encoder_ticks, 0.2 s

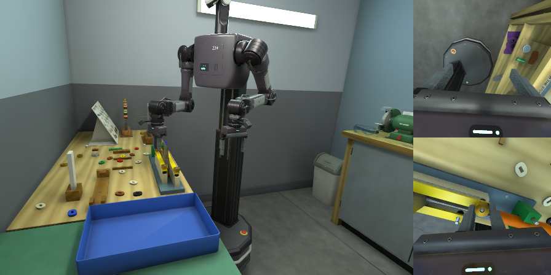R joints -3 3 -23 101 8 -97 24, 405 -96 883, -1 0 -100, -14 -99 1, 26. L joints -47 -3 2 135 7 -88 59, 222 241 911, 0 0 -100, 93 -36 0, 110. Torso joints 870. Base. Camera 1120 819 1252, -75 -62 -26, -65 76 5
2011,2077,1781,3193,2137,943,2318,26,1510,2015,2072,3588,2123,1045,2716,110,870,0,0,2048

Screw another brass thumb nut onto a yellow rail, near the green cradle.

2014,2080,1774,3193,2165,942,2360,0,1510,2016,2072,3588,2123,1045,2717,110,870,0,0,2048
